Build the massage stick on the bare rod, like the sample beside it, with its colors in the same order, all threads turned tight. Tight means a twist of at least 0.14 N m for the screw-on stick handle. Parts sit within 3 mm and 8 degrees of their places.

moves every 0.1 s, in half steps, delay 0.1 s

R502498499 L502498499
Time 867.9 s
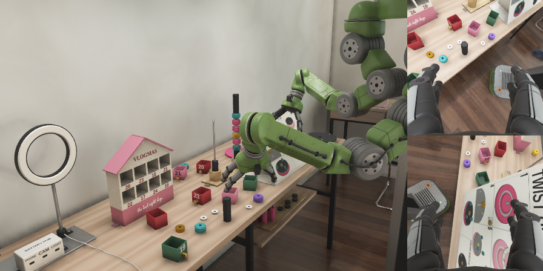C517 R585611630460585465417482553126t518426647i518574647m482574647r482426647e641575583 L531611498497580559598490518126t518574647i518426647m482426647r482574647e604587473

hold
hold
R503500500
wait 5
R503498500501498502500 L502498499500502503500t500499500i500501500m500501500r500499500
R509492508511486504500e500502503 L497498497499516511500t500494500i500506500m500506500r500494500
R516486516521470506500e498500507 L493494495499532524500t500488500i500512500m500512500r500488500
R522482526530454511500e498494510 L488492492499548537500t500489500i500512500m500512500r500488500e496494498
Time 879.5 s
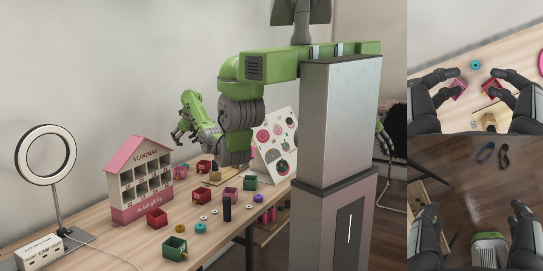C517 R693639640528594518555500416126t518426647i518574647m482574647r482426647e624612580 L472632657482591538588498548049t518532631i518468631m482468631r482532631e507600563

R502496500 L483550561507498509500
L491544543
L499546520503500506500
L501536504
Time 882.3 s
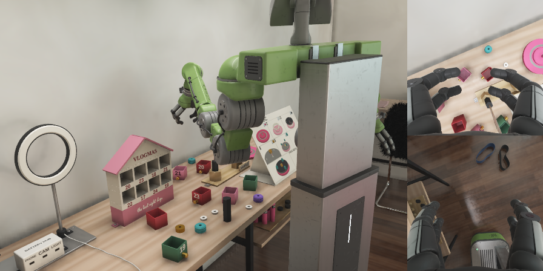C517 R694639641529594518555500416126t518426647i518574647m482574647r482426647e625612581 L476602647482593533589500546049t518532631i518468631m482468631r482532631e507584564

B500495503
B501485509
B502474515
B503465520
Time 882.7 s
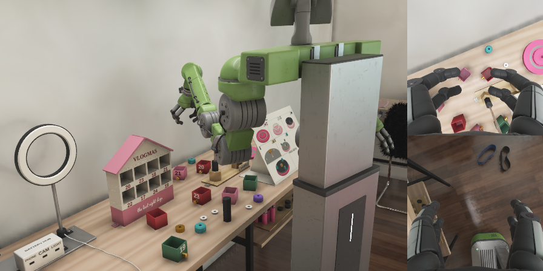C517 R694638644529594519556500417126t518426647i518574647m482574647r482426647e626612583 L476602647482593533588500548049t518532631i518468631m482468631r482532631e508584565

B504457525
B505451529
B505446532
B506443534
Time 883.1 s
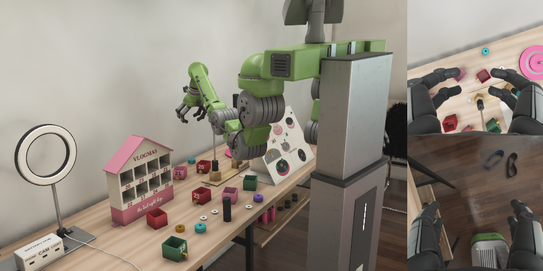C517 R699639670527594522563500423126t518426647i518574647m482574647r482426647e637612603 L482602653479593531583500556049t518532631i518468631m482468631r482532631e522584574

B506443535
B506445534
B505448531
B505453528
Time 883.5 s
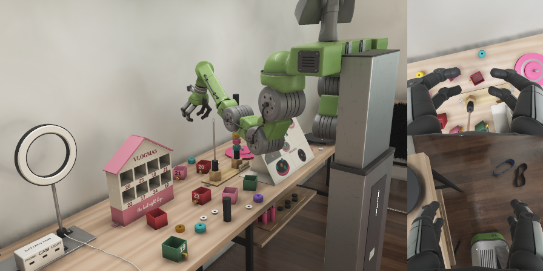C517 R701639698524594524571500429126t518426647i518574647m482574647r482426647e646612625 L486602660476593529577500564049t518532631i518468631m482468631r482532631e534584584

B504460524
B503468519
B501478513
B501488507
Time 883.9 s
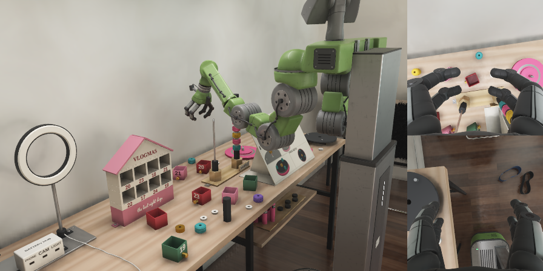C517 R701639714523594525575500434126t518426647i518574647m482574647r482426647e649612636 L488602664474593527573500568049t518532631i518468631m482468631r482532631e539584590

hold
hold
hold
hold
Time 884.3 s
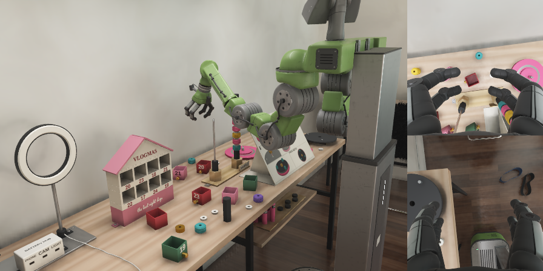C517 R700638715523594526575500434126t518426647i518574647m482574647r482426647e650612639 L488602663474593527573500568049t518532631i518468631m482468631r482532631e541584591

hold
L504520513501496504500
L501544524503492508500
L495568534504490511500
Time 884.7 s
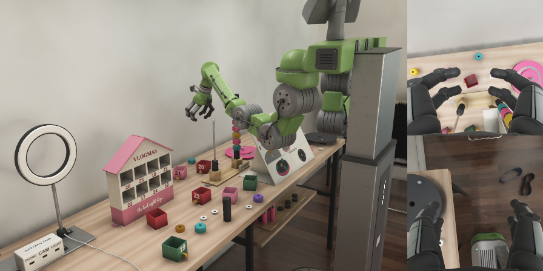C517 R701639716523594525575500434126t518426647i518574647m482574647r482426647e650612639 L489605666472592527572501570049t518532631i518468631m482468631r482532631e541585592

L492582543504492513500
L485592548504494513500
R500498498 L481594550506496511500
L476588543509496509500
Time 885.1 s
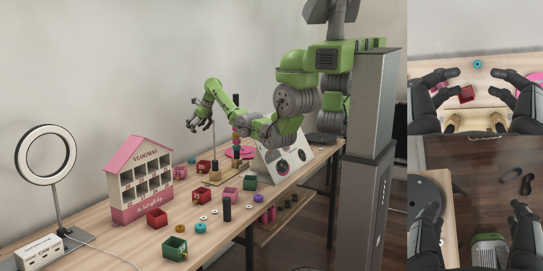C517 R700639715523594526575500434126t518426647i518574647m482574647r482426647e650612639 L486623676463589527567506574049t518532631i518468631m482468631r482532631e544595595

L472582536511494510500
L468570528516492512500
L465562519518492513500
L468554510519494511500
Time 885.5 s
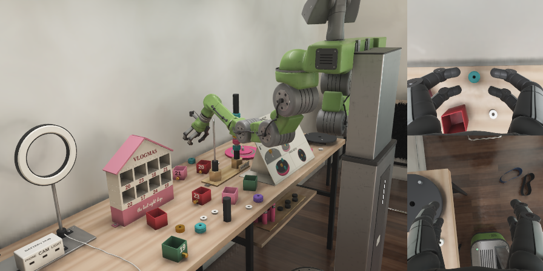C517 R700639716523594526575500434126t518426647i518574647m482574647r482426647e650612639 L478641684454583533562504578049t518532631i518468631m482468631r482532631e544603597

L475544504517494509500
L486532498
L492520497506498503500
hold
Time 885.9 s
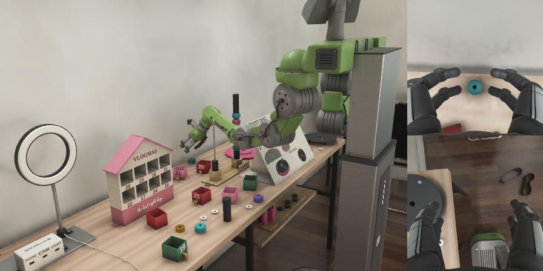C517 R700639715523594526575500434126t518426647i518574647m482574647r482426647e650612639 L474649685450578537560500580049t518532631i518468631m482468631r482532631e544608595

hold
hold
hold
L500518502
L499538504
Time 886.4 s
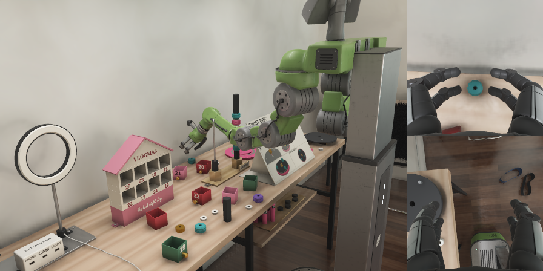C517 R700639716523594526575500434126t518426647i518574647m482574647r482426647e650612639 L474649685450578538560500580049t518532631i518468631m482468631r482532631e544608594

L501552504
L502554502
L500544498
L501526496
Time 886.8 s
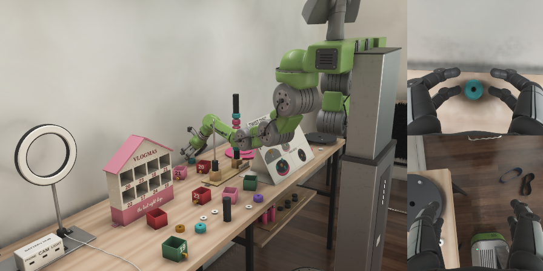C517 R700639716523594526575500434126t518426647i518574647m482574647r482426647e650612639 L474660686450578537560500580049t518532631i518468631m482468631r482532631e544609595

L501512496
hold
hold
hold
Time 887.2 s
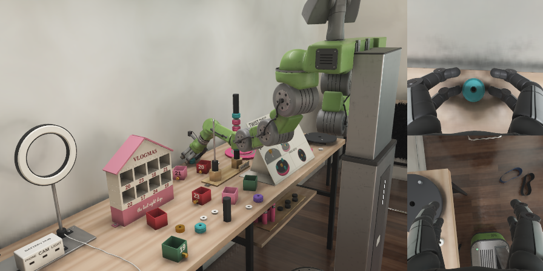C517 R700639716523594526575500434126t518426647i518574647m482574647r482426647e650612639 L474664686450578538560500580049t518532631i518468631m482468631r482532631e544610595

Lt500495499i500505500m500505500r500495500
hold
Li500505500m500505500r500495500
Li500501499m500501499r500499499
Lt500497499i500504498m500504498r500496498
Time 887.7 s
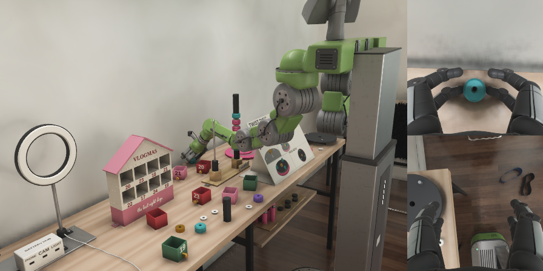C517 R700639716523594526575500434126t518426647i518574647m482574647r482426647e650612639 L474664686450578538560500580039t518528630i518473631m482473631r482527631e544610595

Lt500498500i500502500m500502500r500498500
Lt500500499i500501500m500502500r500498500
Lt500499499i500503499m500504499r500496499
Lt500497499i500507498m500508497r500492497
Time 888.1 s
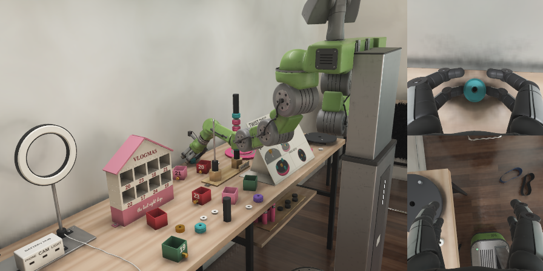C517 R700639716523594526575500434126t518426647i518574647m482574647r482426647e650612639 L474664686450578538560500580035t518526629i518475630m482474630r482526630e544610595

Lt500496499i500507497m500508497r500492497
L500492498t500496499i500506498m500509497r500491497
L500484498t500501502i500496503m500501501r500499501
L500476498i500494503
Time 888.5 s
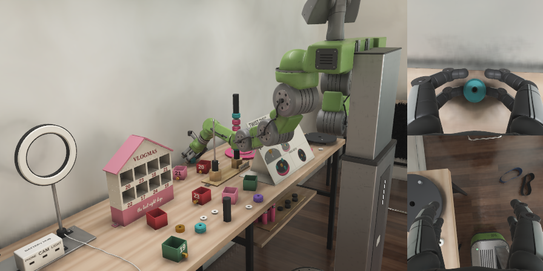C517 R700639716523594525575500434126t518426647i518574647m482574647r482426647e650612639 L474662686450578538560500580025t518522629i518481628m482474630r482525630e544610595

L501470496
L503460492
L508450487498500500500m500503499
L513440482498502500500
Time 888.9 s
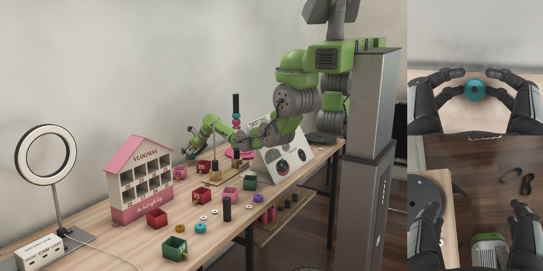C517 R700639716523594525575500434126t518426647i518574647m482574647r482426647e650612639 L475656685450578538560500580032t518524631i518476630m482474631r482526631e544610594

L520434475496502499500r500497499
L523434465496502499500m500503499
L528434460494504497500
L531438454492504497500
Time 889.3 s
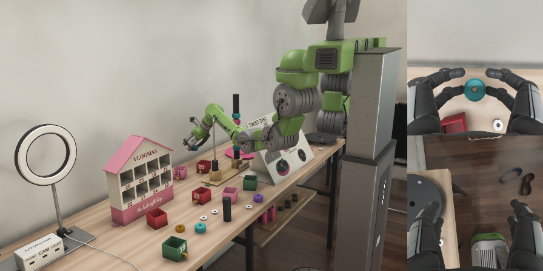C517 R700639716523594525575500434126t518426647i518574647m482574647r482426647e650612639 L479643680451579537561502579033t518524631i518476630m482474631r482526631e546610591

L535438451492504497500m500504498
L538436445493504495500r500496498
L541432437491504493500m500504498
L538428433488504488500
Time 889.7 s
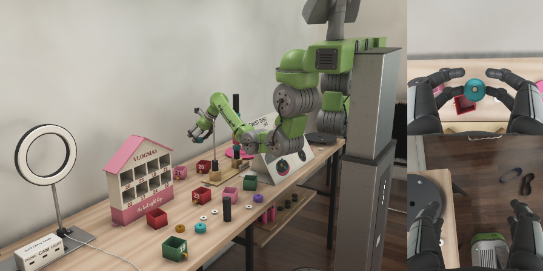C517 R700639716523594525575500434126t518426647i518574647m482574647r482426647e650612639 L487629669454582535564504577033t518524631i518476630m482474631r482526631e549610586

L530422434484504482500r500496499
L517426440483504477500m500504499
L509436449483508477500m500505499
L505452462487510480500r500495499
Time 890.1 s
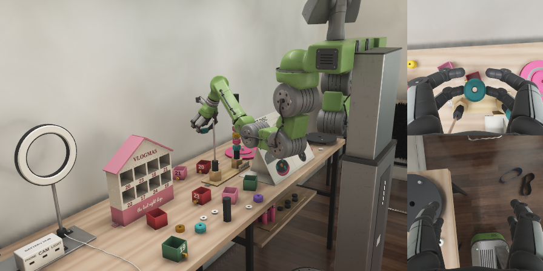C517 R700639715523594526575500434126t518426647i518574647m482574647r482426647e650612639 L493614656466590528567503574033t518524631i518476630m482474631r482526631e548602584

L504468474492508485500
L503482482495504491500m500505498
L501490490r500495498
hold
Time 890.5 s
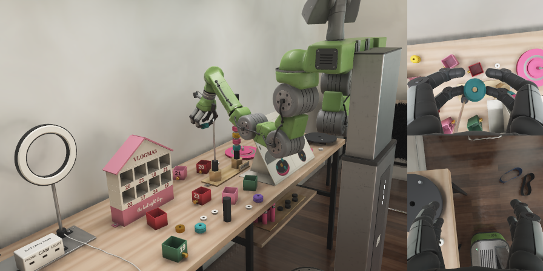C517 R700639715523594526575500434126t518426647i518574647m482574647r482426647e650612639 L494608651476594524571500570033t518524631i518476630m482475631r482526631e545593583

hold
Lr500494498
hold
Lm500506498
L498500498
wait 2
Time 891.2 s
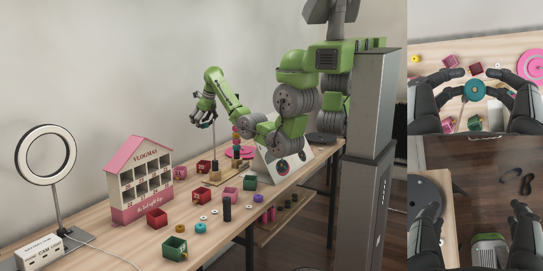C517 R700639715523594526575500434126t518426647i518574647m482574647r482426647e650612639 L494608651476594524571500570033t518524631i518476630m482475631r482525631e545593583

hold
R500496498 L501496496
R500488498e500490500 L501488496e500488500
R501478496e500478500 L501478496r500493497e500478500
R501466496e500468500 L501468496e500468500
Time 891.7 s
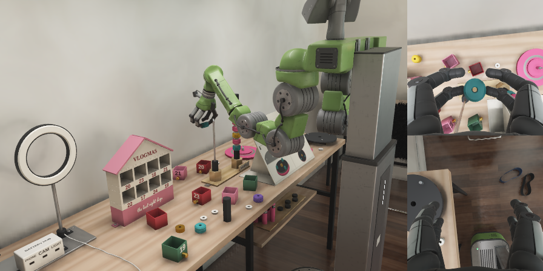C517 R700636716523594526575500434126t518426647i518574647m482574647r482426647e650609639 L493606651476594524571500570033t518524631i518476630m482475631r482525631e545590583

R501458496e500462500 L501460496e500460502
R500448498e502454502 L500448498m500507497e498452502
R500444498e502450502 L500444498e497446504
R500448498e500452502 L501448496e498450502
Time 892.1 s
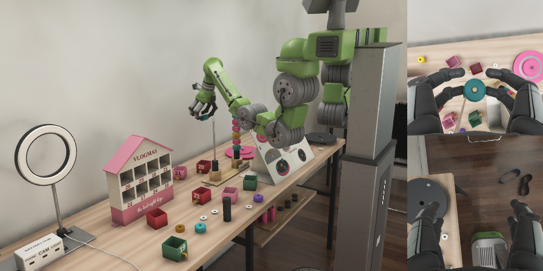C517 R700627715523594526575500434126t518426647i518574647m482574647r482426647e650603640 L493597651476594524571500570033t518524631i518476630m482475631r482525630e545583583

R500452498e500454502 L501450496r500493498e498452502
R500452498e500454500 L501452496e500454502
R501454496e500454500 L500454498e500454502
R501454496e500456500 L500456498e500456502
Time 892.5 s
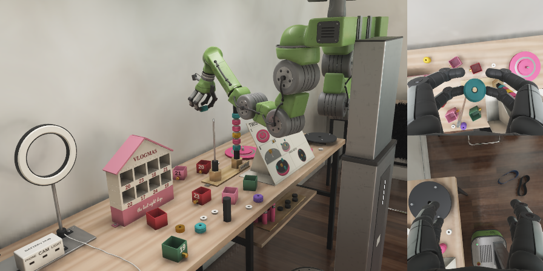C517 R700617716523594526575500434126t518426647i518574647m482574647r482426647e650593640 L493587651476594524571501570033t518524631i518476630m482475631r482525630e545573583

R501454496e500458500 L501454496e500456502
R500454498e500456502 L501454496e500456502
R500456498e500456500 L501454496e500456502
R500456498e500456500 L501456496e500456500
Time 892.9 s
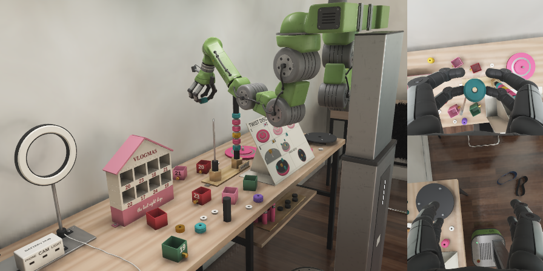C517 R700607716523594526575500434126t518426647i518574647m482574647r482426647e650581640 L493576651476594524571501570033t518524631i518476630m482475631r482525630e545561583

R501456496e500458500 L501456496m500507497e500456500
R501454496e500458500 L501456496e500456502
R501454496e500458500 L500456498e498456502
R500456498e500458500 L500458498r500492498e500458502
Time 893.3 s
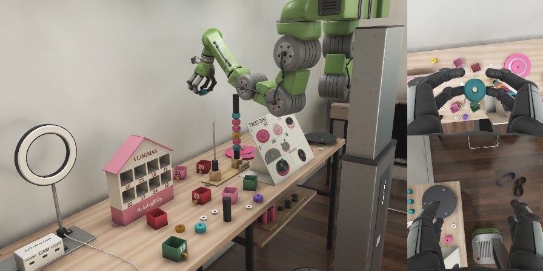C517 R700598715523594526575500434126t518426647i518574647m482574647r482426647e650574640 L493568651476594524571500570033t518524631i518476630m482475630r482525630e545554583

R500458498e500458500 L501458496m500508498e500458502
R500458498e500458500 L501456496e500458502
R501460496e500460500 L501460496e500460500
R501468496e498466498 L501470496e500466500
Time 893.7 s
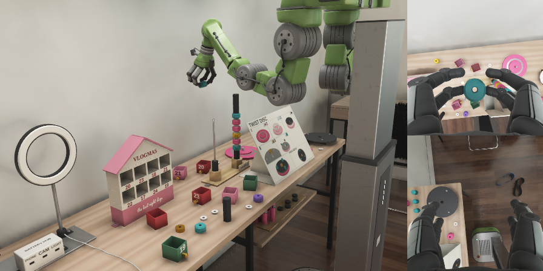C517 R700589716523594525575500434126t518426647i518574647m482574647r482426647e650562640 L493558651476594524571500570033t518524631i518476630m482475631r482525631e545543583

R501480496e498476498 L501480496m500508497e500478500
hold
Lr500492497
R500496498
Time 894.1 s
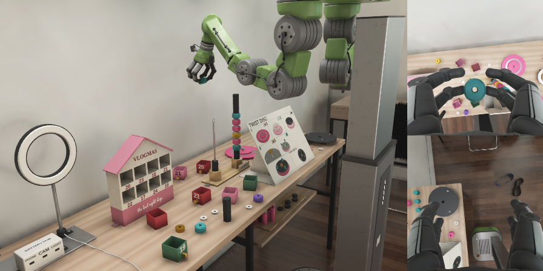C517 R700587715523594525575500434126t518426647i518574647m482574647r482426647e650560639 L493556651476594524571500570033t518524631i518476630m482475631r482525631e545540583

hold
Re500500502 Le500496500
hold
hold
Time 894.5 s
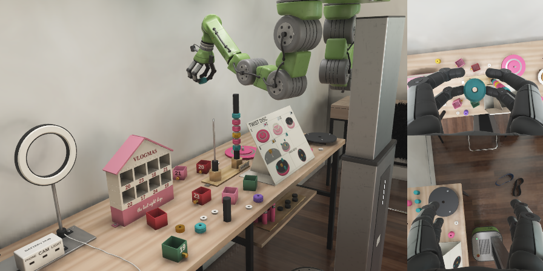C517 R700586716523594525575500434126t518426647i518574647m482574647r482426647e650559639 L493556651475594524571501570033t518524631i518476630m482475631r482525631e545540583

hold
L513512482505494507500m500508496
L526528463510486514500
L541546443513480520500
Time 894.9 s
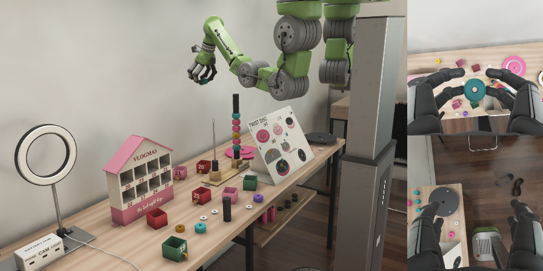C517 R700586716523594525575500434126t518426647i518574647m482574647r482426647e650559639 L496559648470592526568501574033t518524631i518476630m482475630r482525631e549546578

L550554433515478522500
L558558423515480520500m500508497
L560556420512484516500r500492496
L558554422510486512500
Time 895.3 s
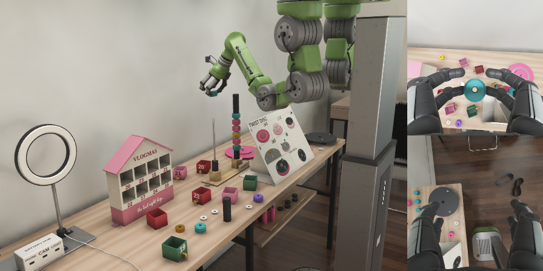C517 R701586715523594526575500434126t518426647i518574647m482574647r482426647e650559639 L507571633453583531557502582033t518524631i518476630m482475630r482525631e565565559

L551554429509490507500
L538554447505492507500
L525552467503494505500r500491497
L508540485502496502500
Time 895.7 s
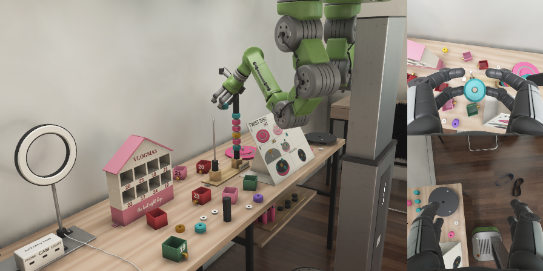C517 R701586715523594526575500434126t518426647i518574647m482574647r482426647e650559640 L515580622447578532552500586033t518524631i518476630m482475630r482525630e573573544

L498526498
L495512503m500509497
hold
hold
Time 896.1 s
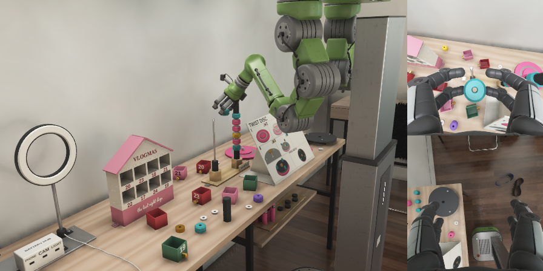C517 R701586715523594526575500434126t518426647i518574647m482574647r482426647e650559640 L515585622446578532551500586033t518524631i518476630m482475630r482525630e575575540

hold
L484500502r500491498
L467504507m500509498
L456506512
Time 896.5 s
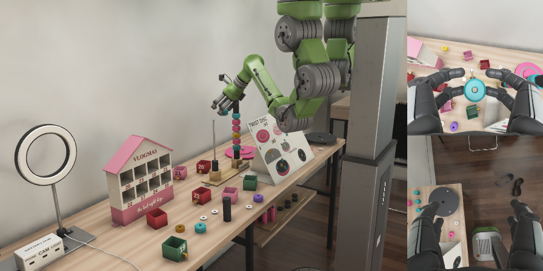C517 R701586715523594526575500434126t518426647i518574647m482574647r482426647e650559640 L512586623446578532551500586033t518524631i518476630m482475630r482525631e574575542

L456506514
L464508511m500509497
L475508506
L488508502
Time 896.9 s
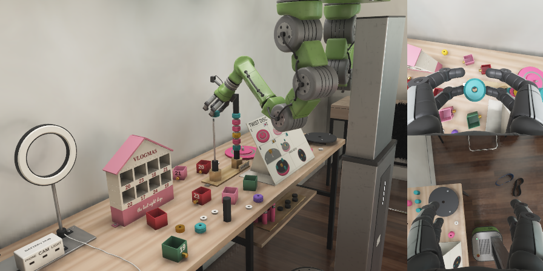C517 R700586716523594525575500434126t518426647i518574647m482574647r482426647e650559640 L504588626446578532551500586033t518524631i518476630m482475631r482525631e571576547

L494510497m500509496
L499510496r500491497
L501512496
L500516498
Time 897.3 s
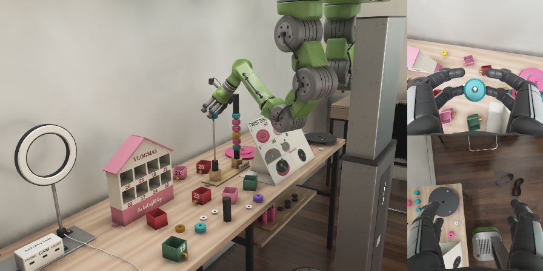C517 R701586715523594526575500434126t518426647i518574647m482574647r482426647e650559640 L503590626446578532551500586033t518524631i518476630m482475631r482525631e571576547

L500522498r500491496
L501530496
L501538496502500502500
L501550496507500509500m500509496
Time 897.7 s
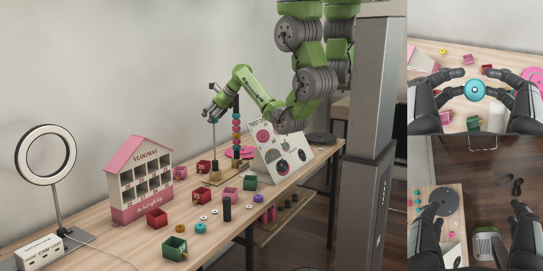C517 R700586716523594525575500434126t518426647i518574647m482574647r482426647e650559640 L503595626446578532551500586033t518524631i518476630m482475631r482525631e572578545

L503562496510500516500
L503574494513500522500
L503580494513500522500
L505582495510502516500
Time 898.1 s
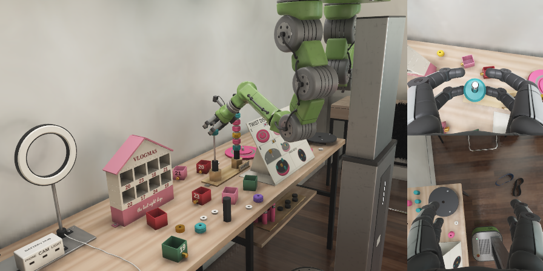C517 R701586715523594526575500434126t518426647i518574647m482574647r482426647e650559640 L503611626436567537550500587033t518524631i518476630m482475631r482525630e578583534

L503584496507502509500
L500582498
L500580498
L500568498
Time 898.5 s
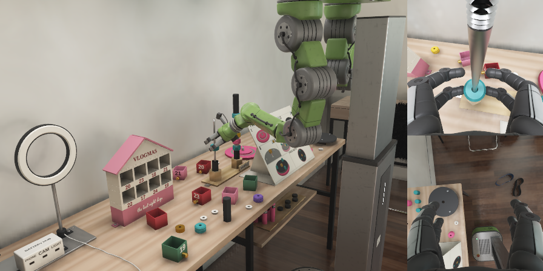C517 R701586715523594526575500434126t518426647i518574647m482574647r482426647e650559640 L504627626433563539551500586033t518524631i518476630m482475631r482525630e579585532

L500550498
L501532496
L501520496
L500508498
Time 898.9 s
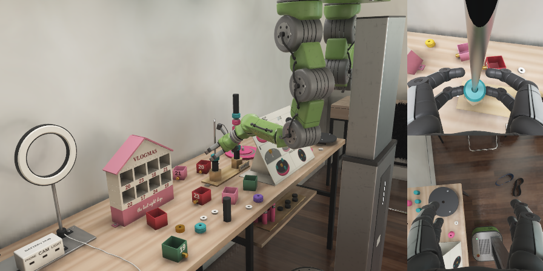C517 R701586715523594526575500434126t518426647i518574647m482574647r482426647e650559640 L504637626433563539551500586033t518524631i518476630m482475631r482525630e579587532

hold
hold
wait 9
Lm500510496
R490510499500498500500t500505500i500495500m500495500r500505500 Lt500506499i500494500m500504496r500498497
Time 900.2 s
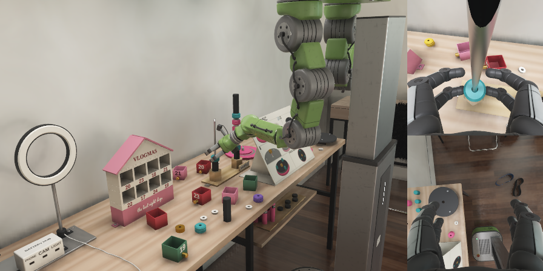C517 R701586715523594526575500434126t518426647i518574647m482574647r482426647e650559640 L504638626433563539551500586033t518524631i518476630m482475631r482525630e579587532

R478530501496492501500t500511500i500489500m500489500r500511500 Li500493500m500502496r500500497
R462554500493486503500t500511500i500489500m500489500r500511500 Lt500505500m500501497r500500498
R449576503491482505500t500509499i500489499m500489499r500511499 Lm500500499r500500499
R441592504491480505500t500507500i500489500m500489500r500511500 L507492491m500499500r500501500
